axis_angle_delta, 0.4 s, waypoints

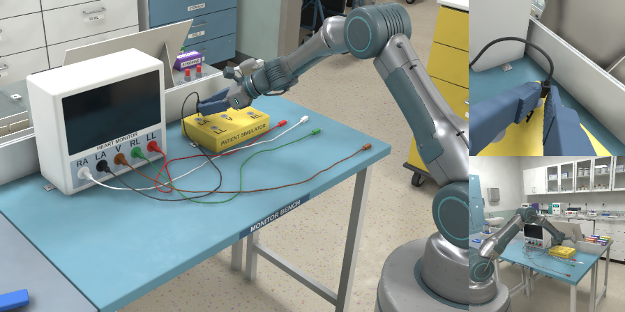R 805 217 85, 55 66 -51, 78 -62 5, 10. Base. Camera -559 832 805, 76 -40 -50, -45 -89 3

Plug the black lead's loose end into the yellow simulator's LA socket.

position: 0.0 0.1 -0.7; rotation: -0.72 -0.50 0.49 0.6; gripper: 0.0
